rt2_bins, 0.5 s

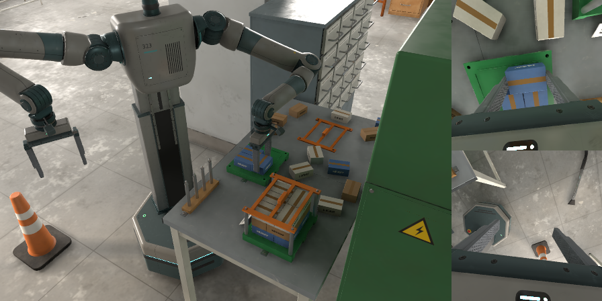R 382 -465 283, 0 0 -100, 0 -100 0, 128. L 450 266 61, 0 0 -100, 52 -85 0, 84. Base. Camera 1507 -358 1070, -73 32 -61, 43 90 -4

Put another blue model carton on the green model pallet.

0 128 128 128 128 128 128 0 128 128 126 129 128 128 65 128 128 128
